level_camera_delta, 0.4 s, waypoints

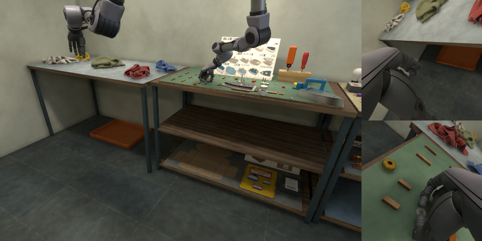R 170 351 1330, -4 100 0, -91 -3 41, 5, tips 16 31 108, 22 58 110, 5 44 74, -11 40 66, -27 38 59. L -544 156 1167, 0 100 0, 47 0 -88, 96, tips 15 12 123, 26 -105 124, 5 -106 125, -16 -106 122, -40 -102 103. Base. Camera 1141, 0 43 90, 100 -1 0

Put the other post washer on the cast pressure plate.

R500500500500500500495t501503498i500495498m500500497r500500497l500500497 L500500500
